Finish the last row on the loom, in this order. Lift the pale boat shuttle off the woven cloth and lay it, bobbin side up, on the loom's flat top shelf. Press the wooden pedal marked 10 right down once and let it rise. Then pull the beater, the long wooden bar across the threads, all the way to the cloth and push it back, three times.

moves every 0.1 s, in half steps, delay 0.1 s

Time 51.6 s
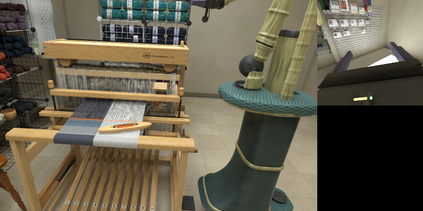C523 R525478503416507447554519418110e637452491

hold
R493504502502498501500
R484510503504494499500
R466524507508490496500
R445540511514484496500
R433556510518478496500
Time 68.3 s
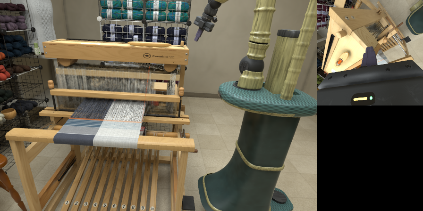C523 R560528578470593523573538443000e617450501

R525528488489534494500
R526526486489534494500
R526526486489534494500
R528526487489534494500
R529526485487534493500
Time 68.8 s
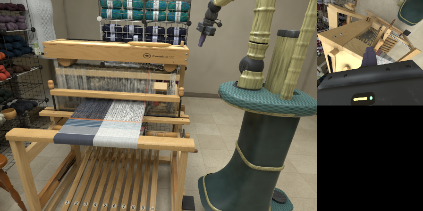C523 R567535574482596521552528419000e617450500

R527526482487534493500
R527528482490534492500
R527530482490534492500
R527530482487534493500
R527530484487532493500
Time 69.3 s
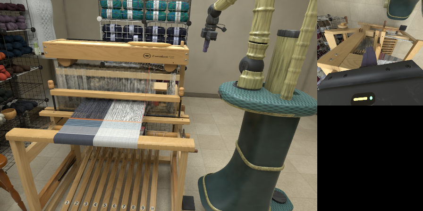C523 R574543570494599514524515404000e616450501

R526532486487532493500
R524534485486532493500
R523536489484532492500
R522538491483532494500
R520542492483532494500
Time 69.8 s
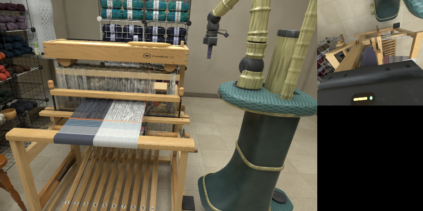C523 R581553566503600501494501400000e613450508

R515544493481530493500
R513544494480530495500
R510546495480530497500
R508548494478528496500
R505550498478528496500
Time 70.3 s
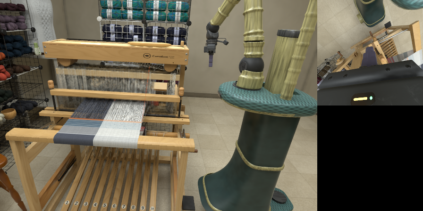C523 R585566564504598481465484408000e608453522

R501552498477528498500
R499552496477526500500
R499552497476526502500
R497552497476526502500e496540579
R495552496476526502500
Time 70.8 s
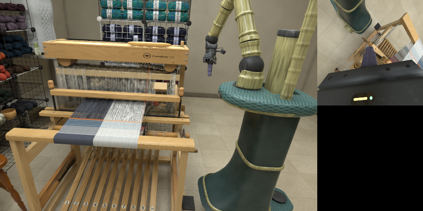C523 R585580563497591459443464426000e602461542

R495550496475526504500
R495548496475524506500
R495544496476524507500
R494538498479522505500
R494526498486514504500
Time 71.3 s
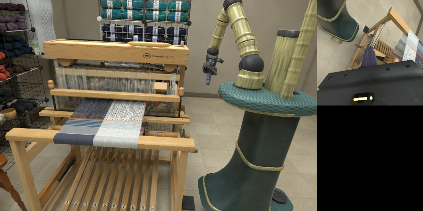C523 R584594562481578441430447452000e603475563

R496516499492508504500
R498508499
R500502500500502500500
hold
R501500498500500500500
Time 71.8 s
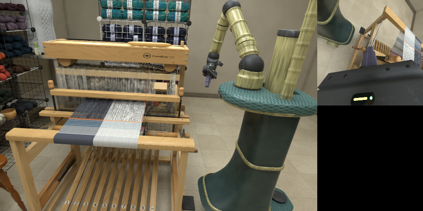C523 R583597562476575438429443459000e604480569

hold
hold
hold
hold
hold
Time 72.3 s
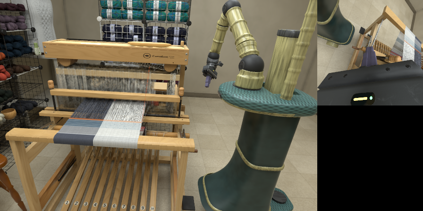C523 R583597561476575438429443459000e604480569

hold
R500506500e506508500
R500516500e506516500
R502524501e502524501
R500530500e500532500
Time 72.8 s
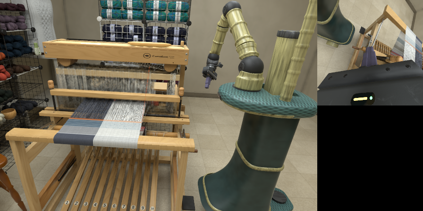C523 R583600562476575438429443459000e605482569

R500538500e500538500
R500544500e499544502
R500550500e498548506
R500548500e498546506
R500540500e499542502
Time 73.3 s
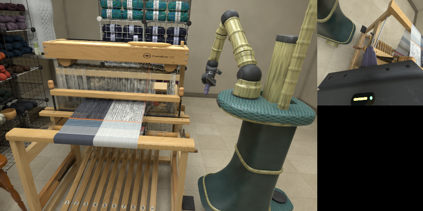C523 R583612562476575438429443459000e605493570

R500538500e500540500
R500540500e500540500
R500538500e501538498
R500538500e501540498
R500540500e500542500
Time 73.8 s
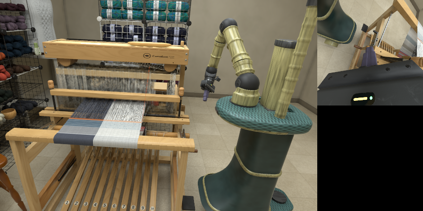C523 R583623562476575438429443459000e605505570

R500540500e500540500
R500540500e499540502
R500536500e500538500
R500536500e501536498
R500540500e500540500
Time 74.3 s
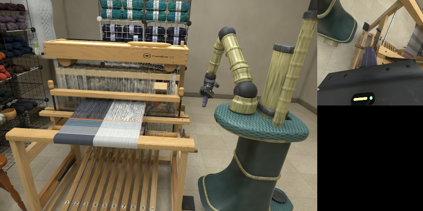C523 R583634562476575438429443459000e605516570

R500540500e500540500
R500536500e501538498
R500538500e500540500
R500540500e500540500
R500540500e500540500
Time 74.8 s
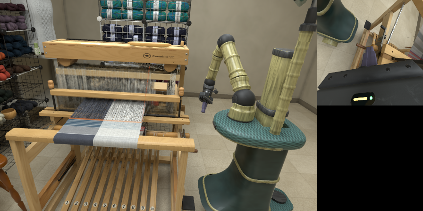C523 R583644562476575438429443459000e605526570

R501540498e500540500
R500540500e500540500
R500538500e500540500
R500536500e500538500
R500536500e501536498
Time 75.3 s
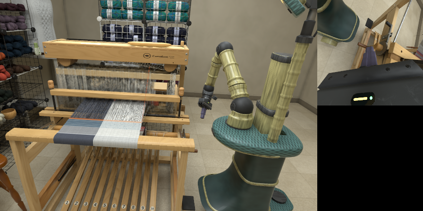C523 R583656562476575438429443459000e605538570

R502540501e500540500
R502540501e500540500
R500538500e500540500
R500536500e501538498
R500534500e499536496
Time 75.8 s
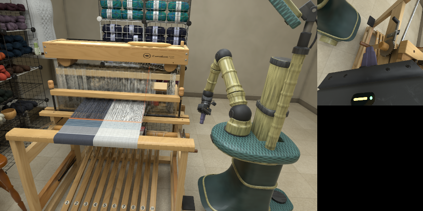C523 R583667562476575438429443459000e605548570

R500526500e501530492
R500516500e502520494
R500508500e501510498
hold
hold
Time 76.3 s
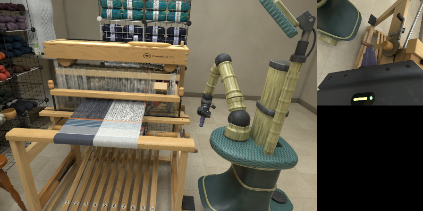C523 R583672562476575438429443459000e605555569

hold
hold
hold
hold
hold
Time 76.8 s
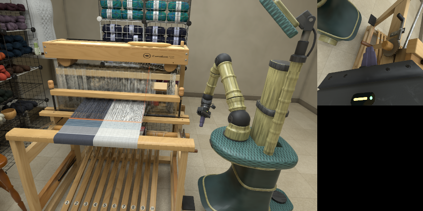C523 R583672562476575438429443459000e605555569

R500502500
R500506500
R500512500e500514500
R500520500e501522498
R500528500e501530498
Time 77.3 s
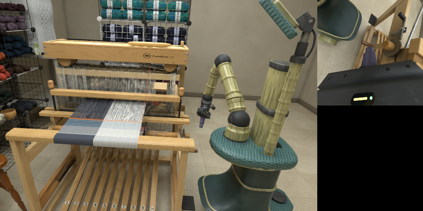C523 R583674562476575438429443459000e605557569

R500536500e500538500
R500544500e499544502
R500550500e500548506
R500548500e500546506
R500542500e499542502
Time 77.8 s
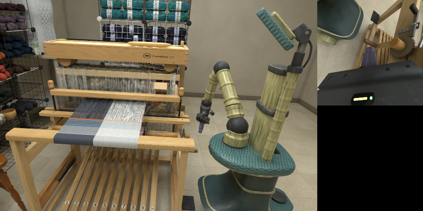C523 R583686562476575438429443459000e605567570

R500542500e499542502
R500540500e500540500
R500538500e500540500
R501536498e501538498
R500540500e500540500
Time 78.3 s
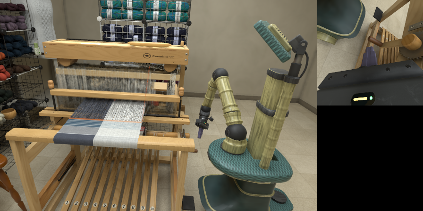C523 R583697562476575438429443459000e605579570

R500540500e500540500
R500540500e499542502
R500538500e500540500
R500538500e500540500
R500538500e501538498
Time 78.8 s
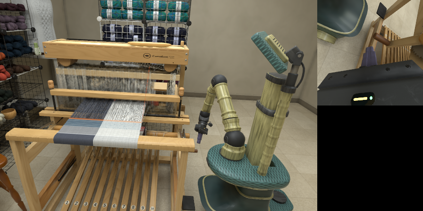C523 R583708562476575438429443459000e605590570

R500540500e500540500
R500538500e500540500
R500540500e500540500
R500542500e500542500
R500542500e500542500
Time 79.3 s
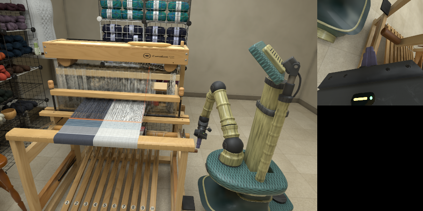C523 R583719562476575438429443459000e605601570

R500538500e498540499
R500538500e498538499
R500536500e501538498
R500540500e500540500
R500538500e500540500
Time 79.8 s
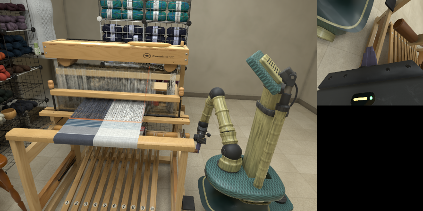C523 R583730562476575438429443459000e605612570

R500540500e500540500
R502538501e501540498
R500534500e501538496
R500528500e503530492
R500520500e502522494
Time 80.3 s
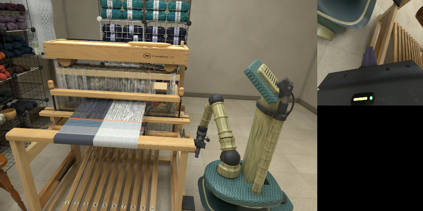C523 R583741562476575438429443459000e605623570

R500510500e501512498
Re499504502
hold
hold
hold
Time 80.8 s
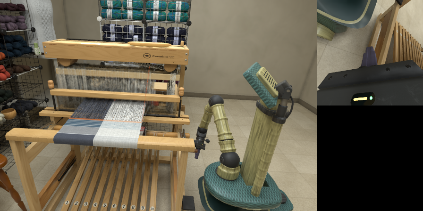C523 R583742562476575438429443459000e605626569

hold
hold
hold
hold
hold
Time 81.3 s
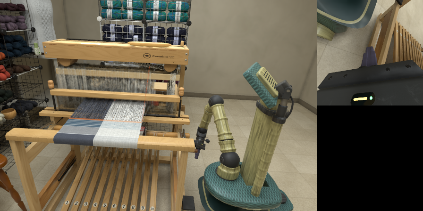C523 R583743562476575438429443459000e605626569

R491504497499502504500
R477506492495506507500
R460510486492510512500
R443512482490514518500
R431510478486516521500
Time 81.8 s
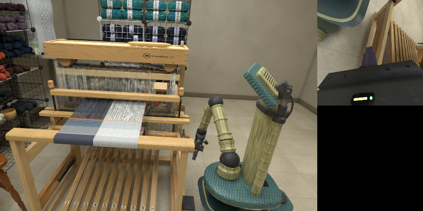C523 R576744559467570436431436466000e605628571

R428504477485516524500
R421496477484516526500
R415488477484514526500e511538529
R409484475487508525500e503538527
R407484474489504526500
